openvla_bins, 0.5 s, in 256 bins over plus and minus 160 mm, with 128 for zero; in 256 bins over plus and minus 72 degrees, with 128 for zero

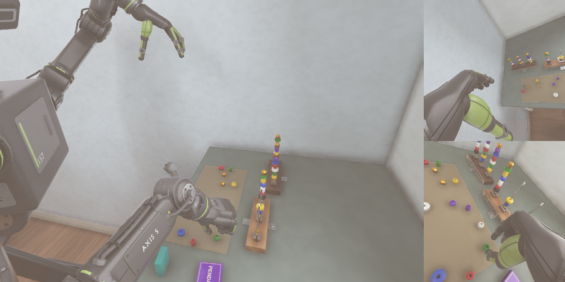R 11 227 634, -4 80 60, 92 -21 34, 11, tips 15 28 124, 15 65 125, 6 44 74, -10 40 66, -21 39 60. L -149 -256 722, 3 88 47, -97 14 -20, 96, tips 15 12 123, 21 -106 124, 4 -106 125, -13 -107 122, -28 -104 102. Base. Camera 544, -4 -88 -47

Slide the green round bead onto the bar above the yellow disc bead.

129 147 139 128 128 128 16 128 132 128 128 124 128 128 128 128 128 128 128 128 128 128 128 128 128 128 128 128 255 128 128 128 128 128 128 128 128 128 128 128 128 128 128 128 128 128 128
